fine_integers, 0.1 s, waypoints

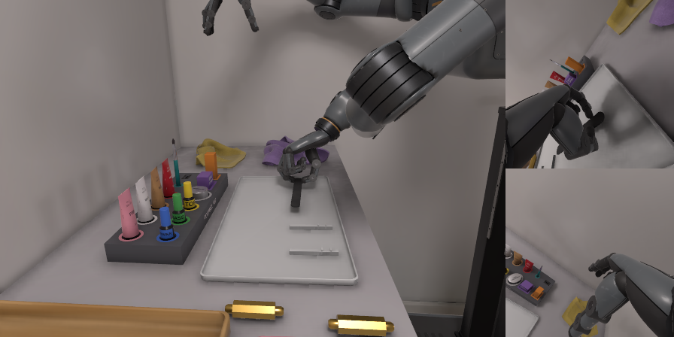R 602 -69 1176, 0 0 -100, 100 0 0, 96, tips 17 -13 122, 29 106 123, 6 107 125, -18 107 121. L 440 31 804, 8 30 -95, -99 -11 -11, 6, tips 16 -29 108, 25 -58 109, 6 -44 67, -13 -41 59. Camera 428 842 1108, 14 -94 -31, -99 -13 -4
60228,-6921,117619,-22212,-22216,2,9600,1683,-1268,12194,2906,10595,12350,560,10699,12462,-1797,10678,12109,44031,3115,80398,-21456,18793,2090,595,1625,-2874,10791,2495,-5821,10920,560,-4416,6663,-1329,-4061,5930

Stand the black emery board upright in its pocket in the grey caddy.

60185,-6929,117524,-22213,-22214,3,9600,1682,-1267,12195,2905,10593,12351,560,10697,12462,-1797,10676,12109,43968,3184,80825,-21344,18903,2075,284,1722,-2978,10688,2495,-5421,10719,560,-4413,6577,-1323,-4134,5801
